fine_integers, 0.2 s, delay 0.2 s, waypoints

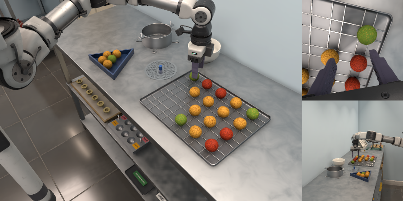R 757 -254 925, 0 1 -100, 96 28 0, 57. Base. Camera 116 -661 1495, 50 52 -69, 68 -73 -6
75747,-25440,92524,-18794,-25133,-125,5682,0,0,0

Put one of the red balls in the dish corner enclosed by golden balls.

77144,-28906,91016,-17591,-26134,-132,5682,-50,53,5
